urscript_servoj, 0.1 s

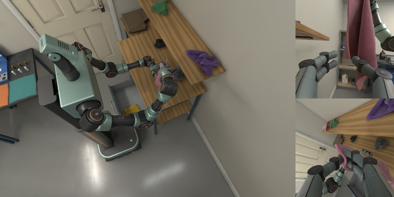R joints 47 4 110 66 -105 118, 550 -58 1334, 30 85 -44, 49 -53 -69, 0, tips 0 -8 146, 12 5 148, -12 4 147. L joints 22 2 63 111 -82 -7, 577 40 1087, 18 -93 31, -98 -19 1, 29, tips 0 23 145, 12 -23 147, -12 -23 147. Torso joints 807. Base. Camera 286 -612 2148, 10 43 -90, 93 -35 -6
servoj([0.8179, 0.0777, 1.9216, 1.1596, -1.8336, 2.0644]) # right
rq_move(255) # right
set_thumb([0.000, -0.008, 0.146]) # right
set_index([0.012, 0.005, 0.148]) # right
set_middle([-0.012, 0.004, 0.147]) # right
servoj([0.3900, 0.0424, 1.0979, 1.9417, -1.4351, -0.1251]) # left
rq_move(196) # left
set_thumb([0.000, 0.023, 0.145]) # left
set_index([0.012, -0.023, 0.147]) # left
set_middle([-0.012, -0.023, 0.147]) # left
set_torso([0.807])
set_base([0.000, 0.000, 0.0000])

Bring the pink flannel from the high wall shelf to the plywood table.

servoj([0.8181, 0.0763, 1.9215, 1.1586, -1.8342, 2.0643]) # right
set_thumb([0.000, 0.015, 0.133]) # right
set_index([0.012, -0.017, 0.137]) # right
set_middle([-0.012, -0.013, 0.137]) # right
servoj([0.3960, 0.0217, 1.0679, 1.9635, -1.4360, -0.1394]) # left
rq_move(191) # left
set_thumb([0.000, 0.025, 0.145]) # left
set_index([0.012, -0.024, 0.147]) # left
set_middle([-0.012, -0.024, 0.147]) # left
set_base([0.000, 0.000, -0.0003])
